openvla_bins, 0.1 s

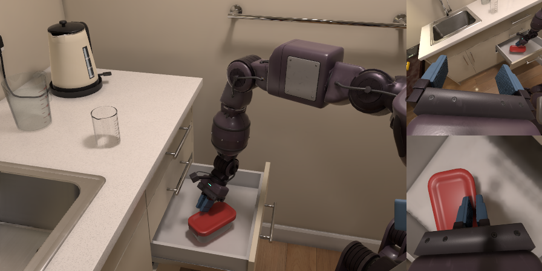R -1 250 1443, -46 88 14, -62 -43 65, 11. L 285 100 565, -82 -1 57, 57 -3 82, 94. Camera 1536, 0 -85 -53

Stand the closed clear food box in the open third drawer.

128 129 129 128 128 128 0 128 128 128 128 128 128 255
